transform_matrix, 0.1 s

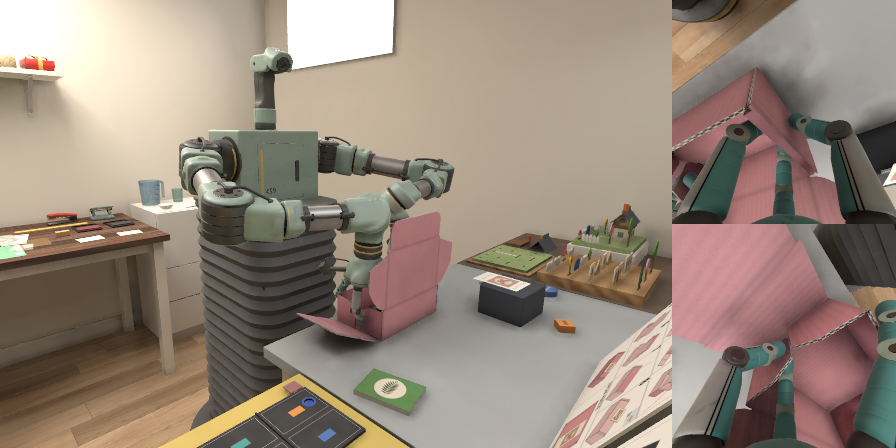R 489 -71 837, -8 3 -100, -30 95 5, 63, tips 0 -7 144, 89 52 135, -6 7 145. L 469 135 842, 24 1 -97, -2 100 0, 15, tips 0 15 147, 10 -8 149, -17 -10 146. Base. Camera 1033 -678 1236, -70 67 -22, 69 72 1
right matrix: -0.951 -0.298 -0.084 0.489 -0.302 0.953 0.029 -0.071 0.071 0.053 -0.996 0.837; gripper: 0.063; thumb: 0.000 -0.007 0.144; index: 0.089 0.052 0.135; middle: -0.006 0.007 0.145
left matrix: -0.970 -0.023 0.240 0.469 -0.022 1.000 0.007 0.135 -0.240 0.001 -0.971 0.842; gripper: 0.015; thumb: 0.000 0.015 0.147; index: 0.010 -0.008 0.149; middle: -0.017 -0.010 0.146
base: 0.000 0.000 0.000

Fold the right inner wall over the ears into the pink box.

right matrix: -0.950 -0.302 -0.081 0.489 -0.305 0.952 0.029 -0.072 0.068 0.052 -0.996 0.835; gripper: 0.048; thumb: 0.000 -0.002 0.142; index: 0.085 0.048 0.138; middle: 0.000 -0.001 0.140
left matrix: -0.970 -0.023 0.241 0.469 -0.021 1.000 0.008 0.136 -0.241 0.002 -0.971 0.842; gripper: 0.000; thumb: 0.000 -0.001 0.139; index: -0.009 0.006 0.135; middle: 0.001 0.001 0.136
